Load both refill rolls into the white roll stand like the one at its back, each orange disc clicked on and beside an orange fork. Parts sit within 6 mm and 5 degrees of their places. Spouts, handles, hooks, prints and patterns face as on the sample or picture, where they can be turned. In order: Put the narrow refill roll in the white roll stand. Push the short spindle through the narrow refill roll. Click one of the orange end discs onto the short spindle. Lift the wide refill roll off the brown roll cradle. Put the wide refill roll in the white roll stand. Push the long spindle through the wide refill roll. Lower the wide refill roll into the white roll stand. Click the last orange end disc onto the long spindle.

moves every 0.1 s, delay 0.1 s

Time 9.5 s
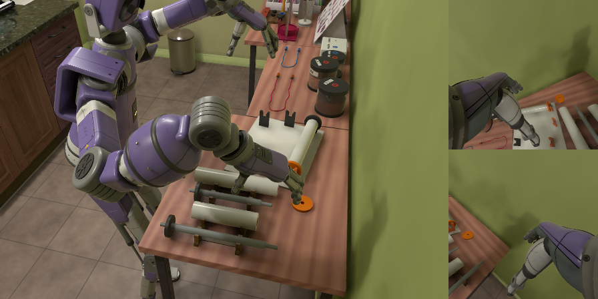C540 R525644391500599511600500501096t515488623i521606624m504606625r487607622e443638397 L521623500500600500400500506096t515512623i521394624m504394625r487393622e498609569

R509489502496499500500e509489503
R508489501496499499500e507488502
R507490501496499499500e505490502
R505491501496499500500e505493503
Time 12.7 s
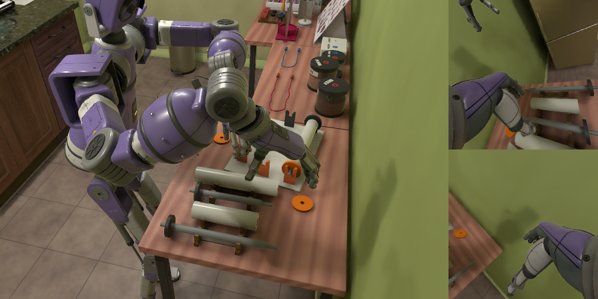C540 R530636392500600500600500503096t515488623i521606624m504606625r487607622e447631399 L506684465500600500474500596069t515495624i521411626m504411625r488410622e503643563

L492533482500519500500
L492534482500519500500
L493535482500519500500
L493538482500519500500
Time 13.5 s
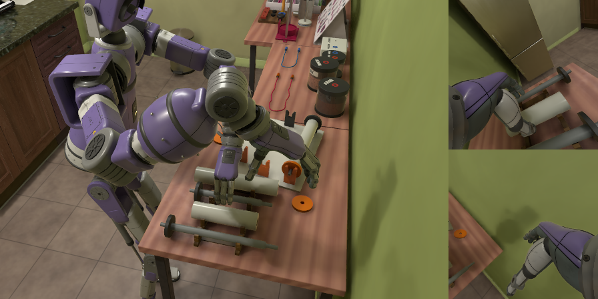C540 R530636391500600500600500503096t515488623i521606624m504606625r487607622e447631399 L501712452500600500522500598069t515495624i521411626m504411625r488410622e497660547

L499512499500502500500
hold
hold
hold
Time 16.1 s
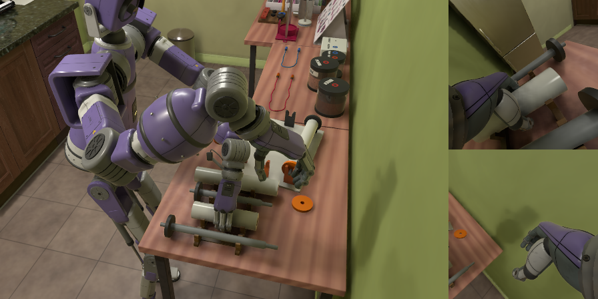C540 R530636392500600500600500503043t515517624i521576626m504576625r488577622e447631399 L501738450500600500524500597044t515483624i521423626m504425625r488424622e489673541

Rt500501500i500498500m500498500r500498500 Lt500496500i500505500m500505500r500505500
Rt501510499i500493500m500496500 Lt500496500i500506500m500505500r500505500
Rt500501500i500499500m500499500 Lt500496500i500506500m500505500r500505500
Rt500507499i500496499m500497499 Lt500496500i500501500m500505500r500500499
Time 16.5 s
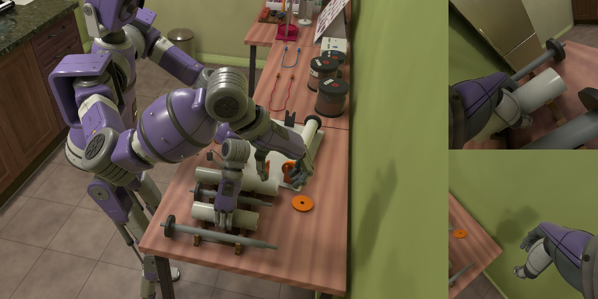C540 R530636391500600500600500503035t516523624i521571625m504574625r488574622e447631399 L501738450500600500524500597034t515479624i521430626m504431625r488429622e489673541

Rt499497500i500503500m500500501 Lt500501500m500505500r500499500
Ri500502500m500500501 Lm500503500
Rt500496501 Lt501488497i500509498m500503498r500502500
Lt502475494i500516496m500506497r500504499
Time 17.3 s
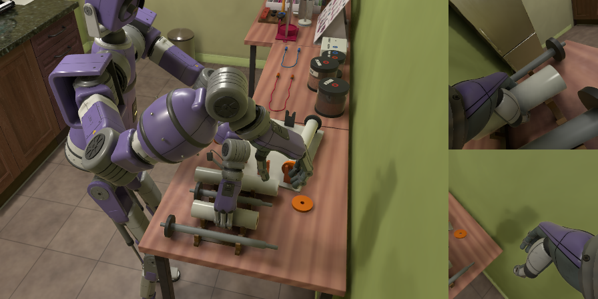C540 R530636392500600500600500503039t515520625i521574625m504574626r488574622e447631399 L501737450500600500524500597016t515468622i520434624m504441623r488434621e490673542

L503467502499499502500i500519495m500504499e512482509
L507455507498497505500
R500500501 L513448513498495508500i499518495m500503499r500504499
R500502502 L516447518498493511500e514480523
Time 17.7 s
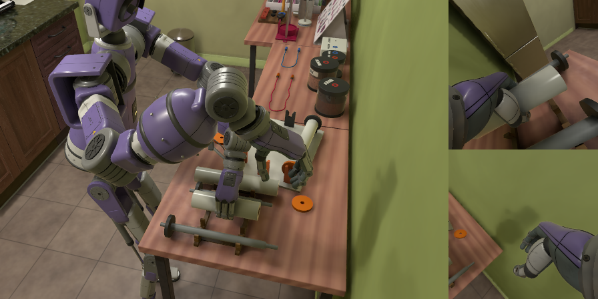C540 R530636391500600500600500503039t515520625i521574625m504574626r488574622e447631399 L503722452495600498521503598016t515469622i522435624m504441623r488435621e495665547

R498505506500498500500 L520451521497491513500e513480525
R495511511500494500500 L522455523496490515500e510484526
R493516516500492500500 L524459525496490516500e507489524
R492520521500490500500 L524464526496489516500
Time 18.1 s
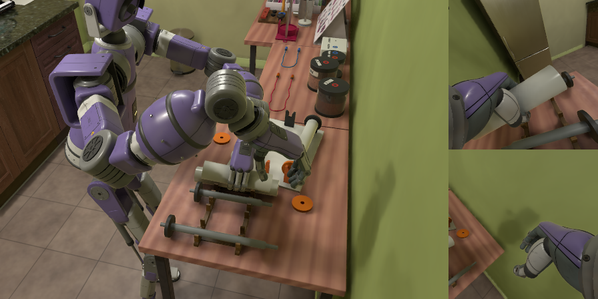C540 R529639395500600500600500509039t515520625i521574625m504574626r488574622e444633397 L511702461477597492506510599016t515470622i521435624m504441623r487436621e500658558

R491523525500488500500 L524470526496489516500
R490525527500487500500 L524473526496489516500t503477492m501502500
R489527528500487500500 L524476526497489516500
R488528530500486501500 L525477526497489516500
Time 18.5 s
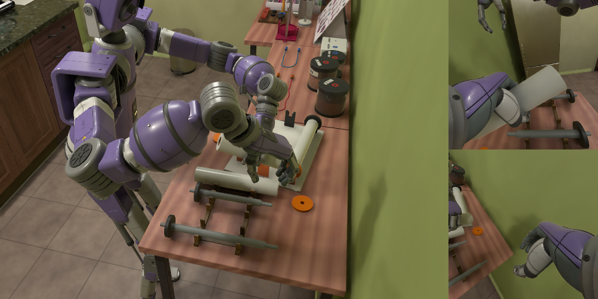C540 R524651407500600499596500528039t515520625i521574625m504574626r488574622e436636395 L521687473455587479484515598016t515469622i521435624m505441624r487436621e500658567

R488529531500485501500 L523477526496490515500
R488530532501484500500 L523477526496489515500
R488530532501485500500 L523478526496489516500r501504499
R487532533500485501500 L523477526496489516500e501493512
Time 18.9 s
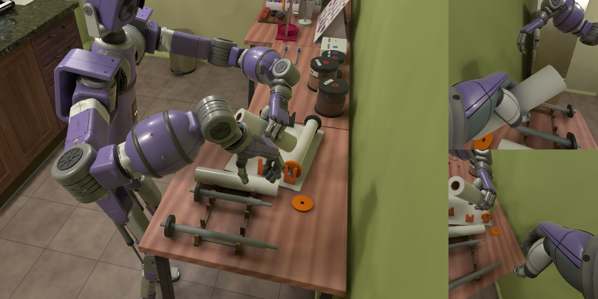C540 R519664421500600499587500549039t515520625i521574625m504574626r488574622e430638394 L531677483440572466465515593016t515469622i521435624m505441624r487436621e500657573

R487532533500484501500 L523477526496490516500e501492512
R487531533500484500500 L523477526496490515500e500493511
R487533534500484500500 L523479527496489516500
R487531534501484500500 L522477526496489515500
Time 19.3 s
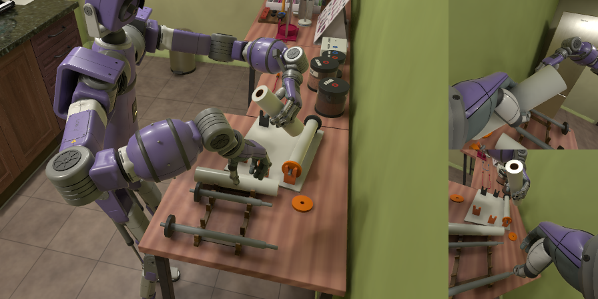C540 R514676433500600498575501566039t515520625i521574625m504574626r488574622e429639394 L539668493432557453450511586016t515469622i520435624m505441624r488436621e501654578

R488532533501484501500 L522478526497489515500
R487533534500484500500 L522477526496489516500
R488532533500484500500 L522477526496489516500
R488531533500484500500 L521478526496489516500t503478493m499501500r500504498
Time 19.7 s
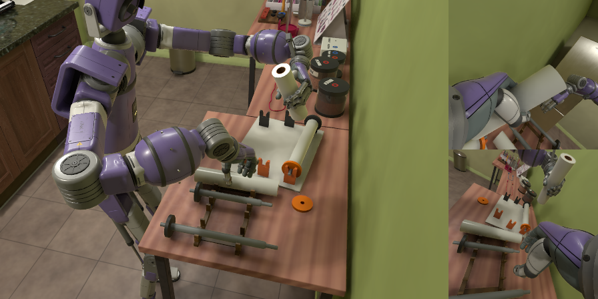C540 R508691450500600498555501584039t515520625i521574625m504574626r488574622e432643394 L550656505430535437433501575016t515469622i520435624m505441624r488436621e500652582

R488531531500485500500 L521478525496490515500
R488533531500486500500 L521478526496490515500
R489533529500487501500e516513506 L520477525496489515500
R490534527500487500500 L521477526497489516500
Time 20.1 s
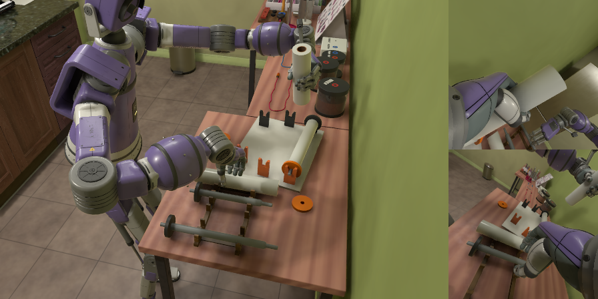C540 R503703461500600498538502592039t515520625i521574625m504574626r488574622e438649397 L558647514434517427425491565016t515469622i520435624m504441624r488437620e500648585

R492530521500489500500 L519479524497490515500
R494526514500493500500 L517482521497491513500
R496518508500496500500 L515484518497492511500
R498511503 L511487513498494508500
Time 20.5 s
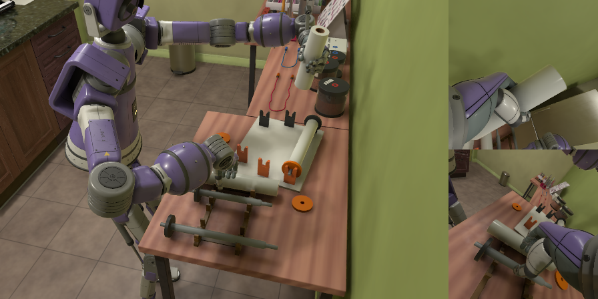C540 R500716469500600498525502597039t515520625i521574625m504574626r488574622e442655399 L566638524444500417420477555016t515469622i520435624m504441624r488437620e500644586

R500506501 L506492508499496505500
hold
hold
hold
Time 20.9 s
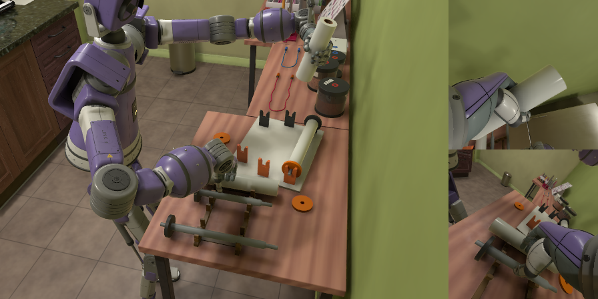C540 R500718470500600498524502597039t515520625i521574625m504574626r488574622e443656399 L569635526448495415419472551016t515469622i520435624m504441624r488437620e500643587

hold
R499507500
R498514500
R498518500
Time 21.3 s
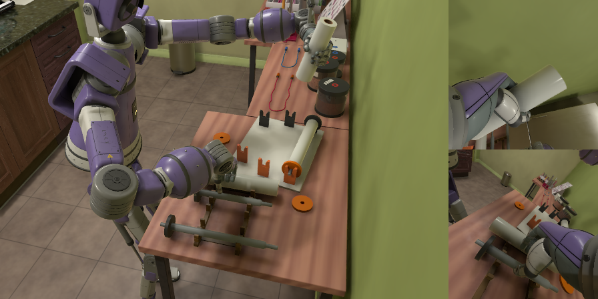C540 R500721470500600498524502597039t515520625i521574625m504574626r488574622e443657399 L569635526448495415419473551016t515469622i520435624m504441624r488437620e500643587

R500518499 L500499500
R500518500
R500517500
R499514500
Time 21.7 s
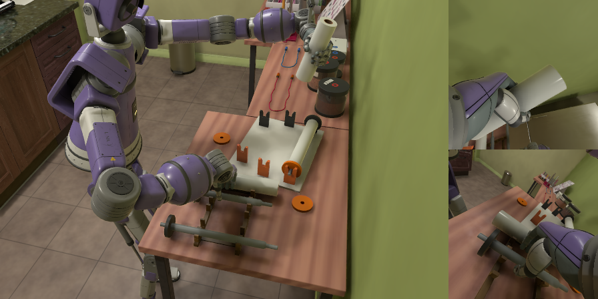C540 R500728470500600498524502597039t515520625i521574625m504574626r488574622e443660400 L569635526448495415419473551016t515469622i520435624m504441624r488437620e500643586

R499512500
R500506500
hold
R500500500
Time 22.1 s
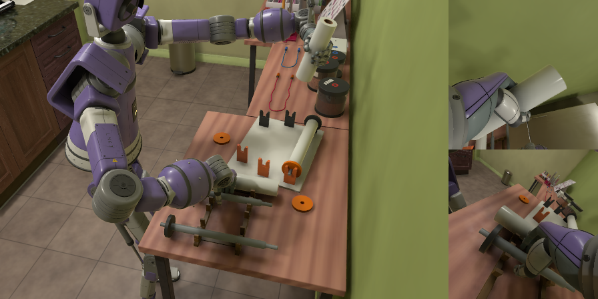C540 R500732470500600498524502597039t515520625i521573625m504574626r488574622e443661401 L569635526448495415419473551016t515469622i520435624m504441624r488437620e500643586

hold
Rt500504500i500498500m500496499r500497500
Rt500509500i500492500m500491499r500491500
Rt500512500i500489500m500488500r500488500
Rt500503499i500499500m500499500r500495500
Rt501513497i500494499m500497499r500496500
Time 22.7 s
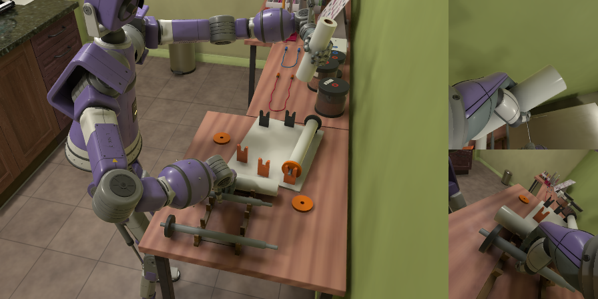C540 R500732470500600498524502597021t515529625i521565625m504565626r488564622e443661401 L569635526448495415419473551016t515469622i520435624m504441624r488437620e500643586

Rt502523492i499489496m500494497r500496499
R500498500t503530487i499483494m500490496r500494498
R500488500t503528488r501493498
R501475501t503528488i500484495m501491497 Lt502479493
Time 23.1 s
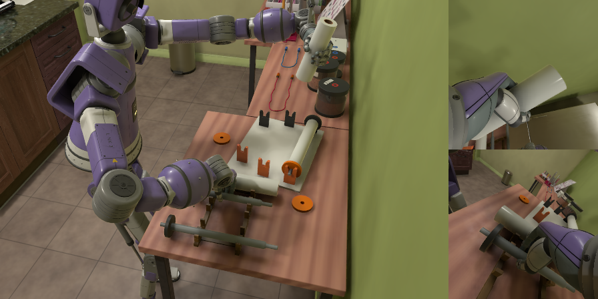C540 R500730470500600498524502597016t515533623i520564625m504564625r487564622e443660401 L569635526448495415419473551016t515469622i520435624m504441624r488437620e500643586

R504463506499501496500
R509454511498501492500i500483494
R513450517497500489500t500527488e509486499
R516453521497500487500t500526489i499484494m500492497r500496499e514489502
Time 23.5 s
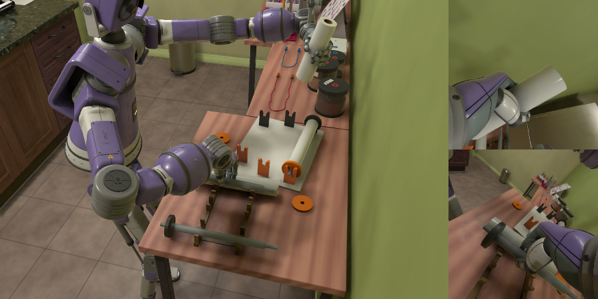C540 R504712474510599495525502597015t517533623i521564625m504563625r488562622e444655400 L569635526448495415419473551016t515469622i520435624m504441624r488437620e500643587

R519459524497500484500t499525490
R522463527497500482500t499524490i499485495m500493497
R522473528496500482500
R522482527496501481500
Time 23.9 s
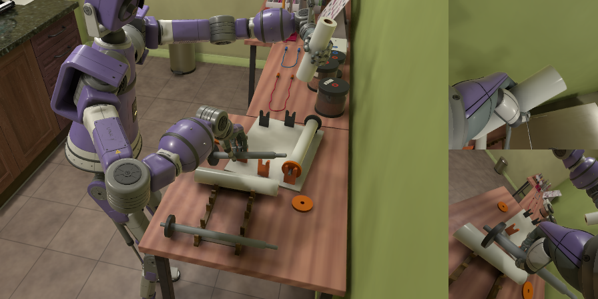C540 R513696485534594490526501597016t517533623i520564625m504563625r488562622e453654403 L569635526448495415419473551016t514469622i520435624m504441624r488437620e500643587

R521489527496501481500t499523490
R522493528496500481500
R522497528496500481500 L499500499t504480494i500518494m501500500r500504498
R522501527496500481500 L499500498
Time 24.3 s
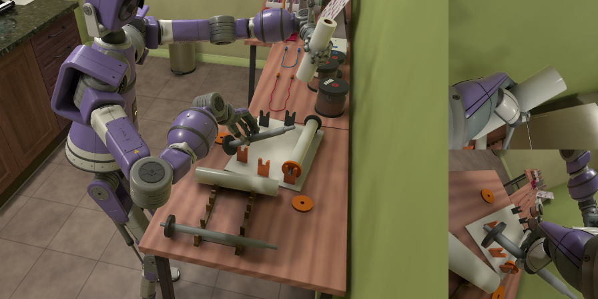C540 R524692496558580485527499596016t517533623i520564625m504563625r488562622e463661412 L569635526448495415419473551016t515469622i521435624m504441624r488437620e500643587

R522506527496500481500t498524490 L499500495
R523510528496500481500 L498500493
R523514527496500481500 L497501489500500501500
R522518527495500481500e508528529 L496501486
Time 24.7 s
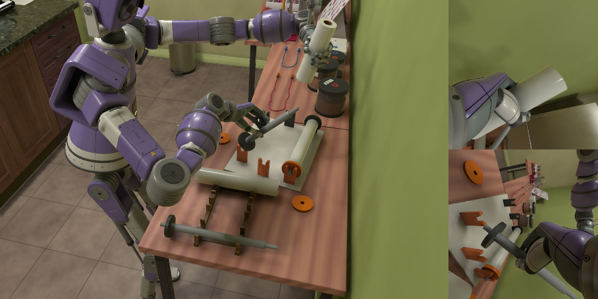C540 R536696509579557480527497596016t517533623i520564625m504563625r488562622e470672423 L568636522448495415419472551016t515469622i521436623m505441624r487437619e500645587

R522523527495500481500e505530530 L494501483
R522528526495500481500e500532531 L493502480500500501500
R520532524496500483500 L493503478
R517531520496500486500t497524490 L493503476499500501500
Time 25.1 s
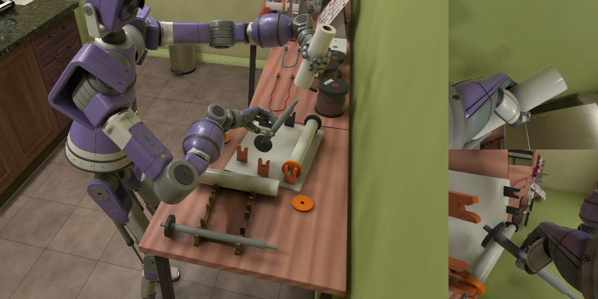C540 R544704519590536477527496596016t517533623i520564625m504563625r488562622e470685436 L566637515448494415419471551016t515469622i521436623m505441624r487437619e500648588

R511527513497500491500 L494507479
R504518506498499495500 L496509486500499501500e499506501
R501510502 L498506493e499502502
R500504500500500500500 L499503498e500500501
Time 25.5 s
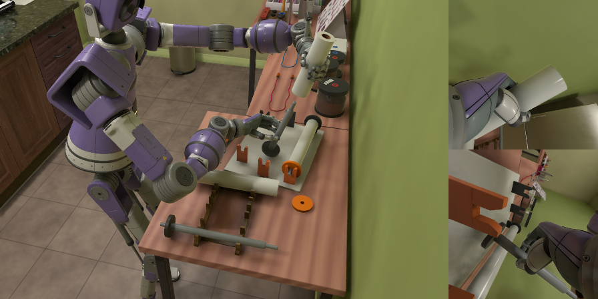C540 R548712523593527476526496597016t516533623i520564625m504563625r487562622e468691442 L564640508449493415419470551016t515469622i521436623m505441624r487437619e499651587

R500501499 Lt503479494m500503498
hold
hold
hold
L497503495502501500500
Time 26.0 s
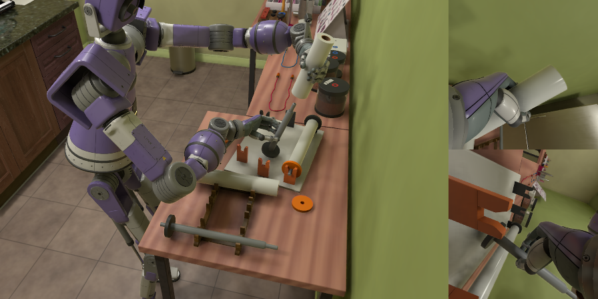C540 R548712522593528476526496596016t516533623i520564625m504563625r487562622e468691442 L564640508449493414419470551015t515469622i521436623m505442623r487437619e499651588

L495507491504501499500
Rt496524491 L494509488505501499500
L494510489505501500500
L493512492504501500500
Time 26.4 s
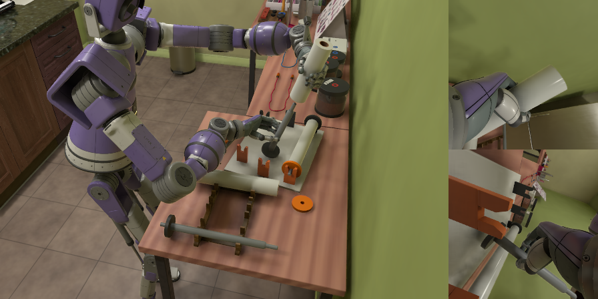C540 R548712522593528476526496596016t515533624i520564625m504563625r487562622e468691442 L562644504447498415420468550015t515469622i521436623m505442623r487437619e499651587

L494514496503501499500
Rt498524491i501487496 L495516501
Rt498523491i501488496m500494498 L495517503501500500500
Rt498522491 L496518504
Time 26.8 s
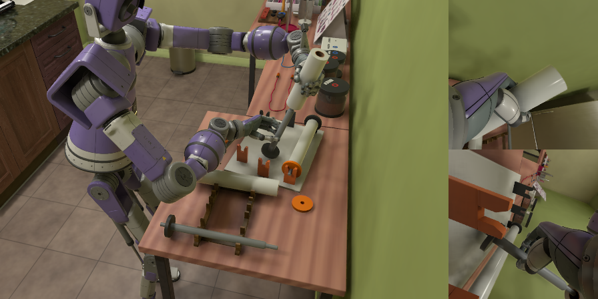C540 R548712522593528476526496596016t514532624i522563625m504563625r487563622e468691442 L559652504447500415420466550015t515469622i521436623m505442623r487437619e498655589

Ri499489496 L495518504
R500501500t498521492 L495520504
Rt498522492 L495522504
R500501500 L494524505e495510506
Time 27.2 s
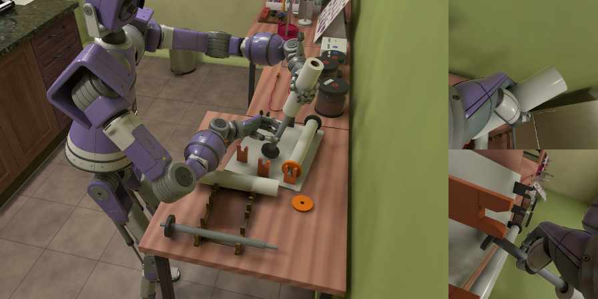C540 R548713522593528476526496596016t515532624i521564625m504563625r487563622e468691442 L557660505447501415420466550015t515469622i521436623m505442623r487438619e496660591

R500501500t498523491i500488496 L494524505e494510506
R499502500 L494525505e494512505
L494525505e494513504
R500501500 L495519504e495510503
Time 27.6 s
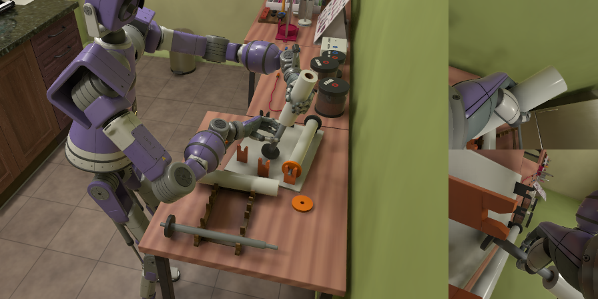C540 R548713522593528476526496596016t515532624i521564625m504563625r487563622e468691442 L554672508447500415420466550015t515469622i521436623m505442623r487438619e493665593

L496513503e497506502
L498508501
L499503500
hold
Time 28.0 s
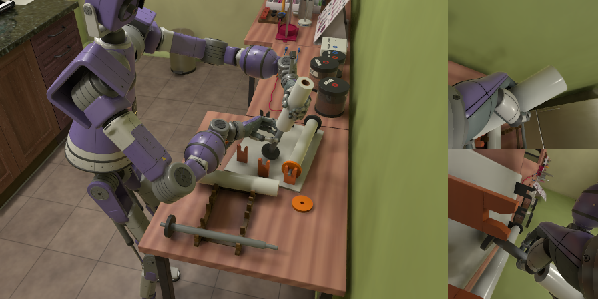C540 R548713522593527476526496596016t515532624i521564625m504563625r487562622e468691442 L554674508447500415420466550015t515469622i521436623m505442623r487438619e492667594

Rt499524491
Rt499518493i499491497m501495498r500496499
R499500500t499506498i500497499m500498499r500499500
Rt500499500i500501500m500501500r500501500
R498500499t500499500m500501500r500501500
R496499499t500499500i500502500m500502500r500502500 Li499516496m500502499
R487496500500500501500t500498500i500502500m500503500r500503500
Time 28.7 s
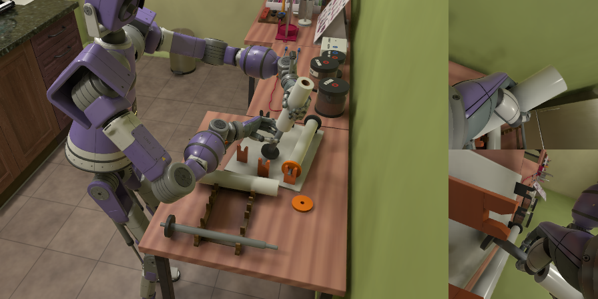C540 R547713522593528476526496596020t515530624i521566625m504565625r487564622e467691442 L554674508447500415420466550015t515469622i521436623m505442623r487438619e492667594

R477492499501501503500t500493500i500506500m500506500r500507500
R472489489504502508500t500488500i500511500m500510500r501510499
R473488477507504514500t500484500i500516500m500514500r500516499e494488474 L500500501
R480490470508504517500t500482500i500517500m500517500r500513500 L499501501
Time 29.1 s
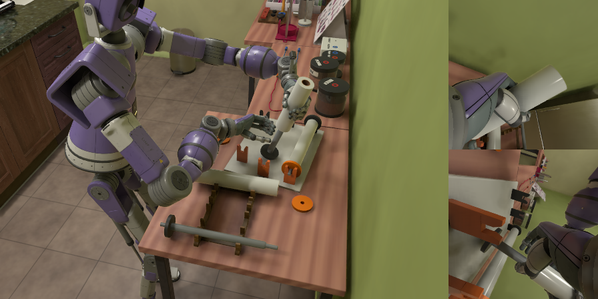C540 R537710519590536476528494596038t515521624i521575625m504574625r488573622e464689435 L554674508447500415420466550015t515469622i521435624m505443622r487438619e492667594

R488492468508504518500t500482500i500518500m500518500r500516500 L498502502500500499500
R496495467508505518500t500485500i500513500m500514500r500515500 L497504504500499498500
R502496466508505518500i500506500 L495506506499498498500
R508499466508505519500 L493508507499498498500
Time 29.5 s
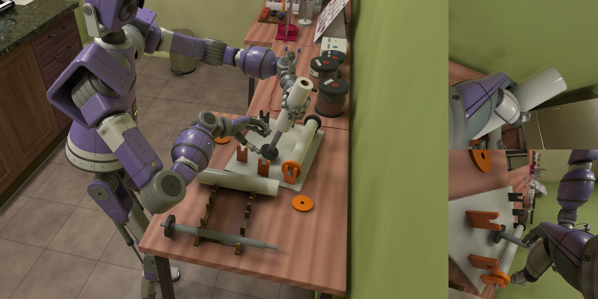C540 R533708505575561476536492593080t515500624i521595625m504594625r487593622e462681423 L553676510448501415419468549015t515469622i521435624m505443622r487438619e490669596

R512500469508504518500 L492509507498498497500
R516501469508504518500 L492511508498497496500
R518503470508504518500 L492513508498497496500
R522504470508505518500 L491514509498496496500
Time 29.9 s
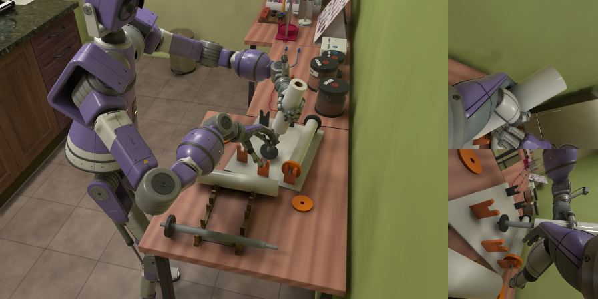C540 R537710492555581480544492590083t515498624i521596625m504596625r487596622e462670415 L550680513451500413416473547015t515469622i521435624m505443622r487438619e485674601

R524506472508505518500 L491515509497496496500
R527508474508505518500 L490517509497496496500
R530510475508504518500 L490518509497496496500
R534514476508504518500 L490520509497495495500
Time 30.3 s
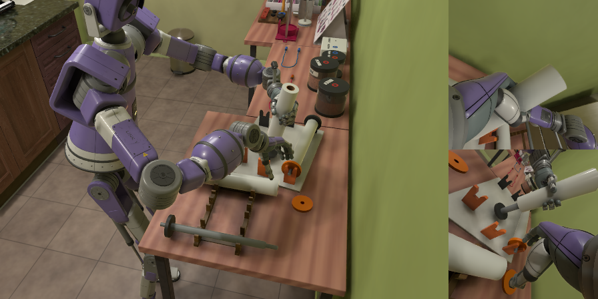C540 R547713480531594487552495585083t515498624i521596625m504596625r487596622e467664416 L546687516456499410412480543015t515469622i521435624m505443622r487438619e478681605

R536518477508505518500 L490522509497495494500
R534522480507504516500 L490524508496495494500
R530524484506503513500 L491523507496495494500e482518500
R520523489504503508500 L492523506497495495500e483518497
